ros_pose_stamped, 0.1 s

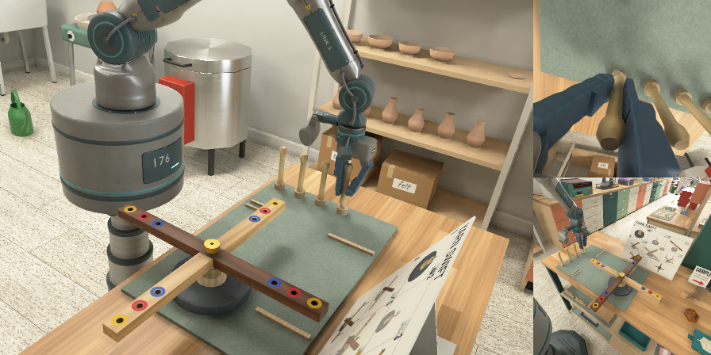R 609 159 76, 2 0 -100, -100 -1 -2, 12. Base. Camera 964 -811 654, -45 75 -48, 84 54 8
pose: {position: {x: 0.6093, y: 0.1585, z: 0.0761}, orientation: {x: -0.709, y: 0.705, z: -0.009, w: 0.008}}
gripper: {position: 0.0124}
base: {forward: 0.0000, left: 0.0000, turn_left: 0.000}

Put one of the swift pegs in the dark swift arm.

pose: {position: {x: 0.6168, y: 0.1229, z: 0.0949}, orientation: {x: -0.709, y: 0.706, z: -0.009, w: 0.006}}
gripper: {position: 0.0000}
base: {forward: 0.0000, left: -0.0001, turn_left: 0.000}
